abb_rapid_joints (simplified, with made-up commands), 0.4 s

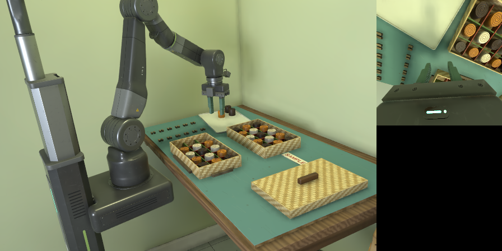R joints -13 27 93 0 60 -7, 497 35 127, -1 0 -100, 35 -94 0, 43. Torso joints 426. Base. Camera -274 -1042 554, 47 81 -34, 84 -53 -10
MoveAbsJ [-13.2,26.6,93.4,-0.1,60.4,-7.0], v10, fine, tool0;
g_MoveTo 42.6;
Set_torso [426.5];
Set_base [0.0,0.0,0.0];

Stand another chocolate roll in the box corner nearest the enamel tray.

MoveAbsJ [-17.8,36.5,77.5,0.2,66.1,-4.6], v300, fine, tool0;
Set_base [-0.1,-0.1,0.0];
